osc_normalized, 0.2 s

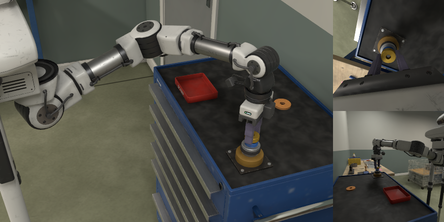R 741 -288 91, 1 0 -100, 84 54 1, 38. Base. Camera 136 -1027 831, 35 74 -58, 90 -43 0

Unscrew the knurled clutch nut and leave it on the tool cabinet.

[0.002, 0.000, 0.001, -0.006, -0.001, 0.669, 0.51, 0.000, 0.000, 0.000]
